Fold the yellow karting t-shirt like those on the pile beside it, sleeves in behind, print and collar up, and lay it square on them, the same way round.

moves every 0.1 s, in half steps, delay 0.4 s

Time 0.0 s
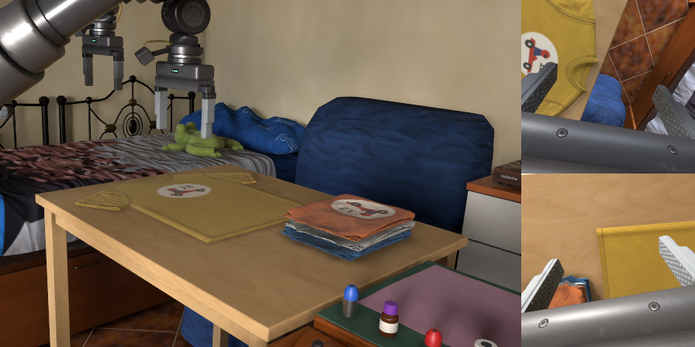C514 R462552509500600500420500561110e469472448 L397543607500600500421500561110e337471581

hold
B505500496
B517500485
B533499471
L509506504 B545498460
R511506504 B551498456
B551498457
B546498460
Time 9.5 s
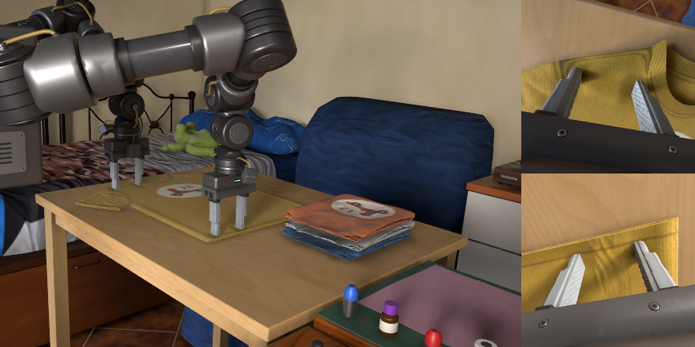C514 R485607527500600500427500431052e497505477 L413607602500600500572500569052e372501630

hold
hold
R500506500500500500495 L500506500500500500494
hold
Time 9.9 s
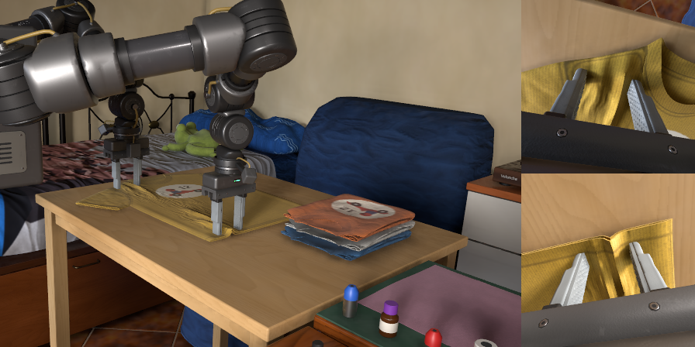C514 R485607527500600500427500431048e497505477 L413607602500600500572500569048e372501630

hold
L500504502
R502506500500500500495 L500506502500500502495
hold
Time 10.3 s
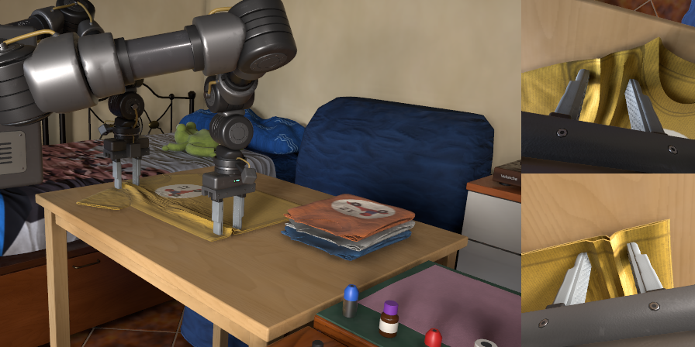C514 R485607527501600500427501431043e497505477 L413607602501600500572500569043e371501630

hold
hold
R500506500500500500495 L500504500500500500495
L500506500
hold
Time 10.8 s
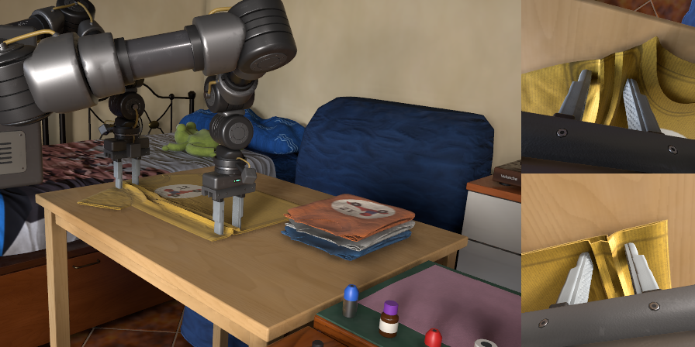C514 R485607527501600500427501431038e497505477 L413607603500600500572500569038e372501630

hold
R502506500498500500495 L500506500500500500495
hold
hold
hold
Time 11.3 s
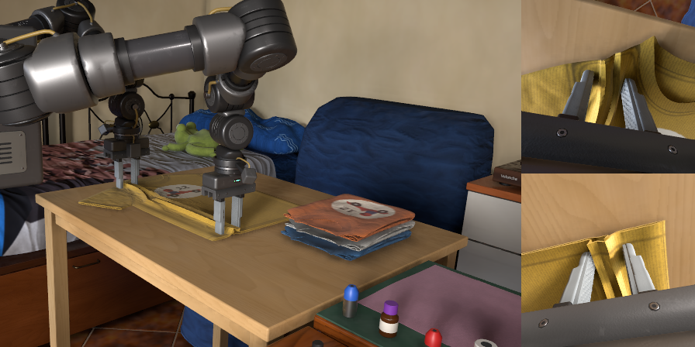C514 R485607527501600500427501431034e497505477 L413607602500600500572500569033e372501630

R500506500500500500495 L500504502498500500495
hold
L500506502
hold
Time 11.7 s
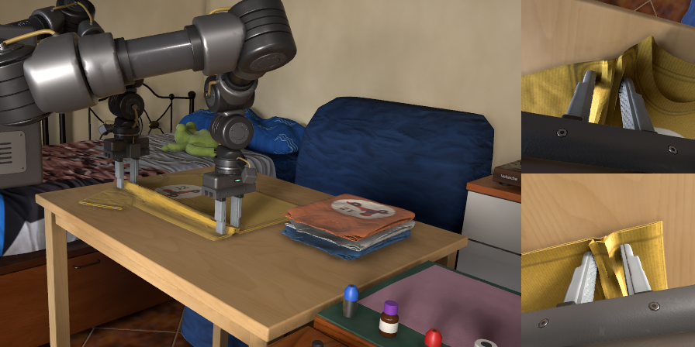C514 R485607527500600500427500431029e497505477 L413607602500600500572499569029e372501630

R500506500500500502494 L500506502500500502495
hold
hold
hold
